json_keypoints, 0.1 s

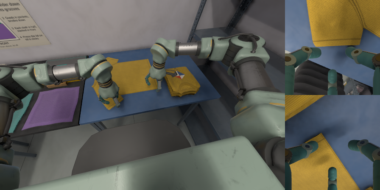R 499 -181 56, 0 0 -100, -50 86 0, 63, tips 0 -38 147, 35 20 147, -35 20 147. L 428 80 59, 0 0 -100, 86 -51 0, 49, tips 0 35 146, 27 -16 145, -27 -16 145. Base. Head -12 54. Camera 98 -15 551, 57 -12 -82, -20 -98 0
{"right": {"points": [499.1, -181.1, 175.5, 519.8, -216.3, 55.4, 478.2, -144.9, 55.7], "thumb": [0.0, -37.6, 146.7], "index": [34.8, 20.0, 146.8], "middle": [-34.8, 20.0, 146.8]}, "left": {"points": [427.8, 79.8, 178.7, 457.4, 62.5, 58.7, 397.9, 97.6, 58.8], "thumb": [0.0, 34.7, 145.9], "index": [27.2, -15.7, 145.3], "middle": [-27.2, -15.7, 145.3]}, "base": [0.0, 0.0, 0.000], "head": [-0.202, 0.950]}

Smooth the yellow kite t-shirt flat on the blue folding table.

{"right": {"points": [499.4, -181.2, 171.2, 518.0, -212.9, 51.1, 480.6, -148.7, 51.4], "thumb": [0.0, -34.3, 146.2], "index": [30.3, 17.5, 146.3], "middle": [-30.3, 17.5, 146.3]}, "left": {"points": [426.4, 80.8, 170.5, 458.7, 64.0, 50.3, 393.4, 98.3, 50.6], "thumb": [0.0, 35.5, 146.8], "index": [30.5, -17.7, 146.4], "middle": [-30.5, -17.7, 146.4]}, "base": [0.0, -0.1, 0.000], "head": [-0.204, 0.950]}
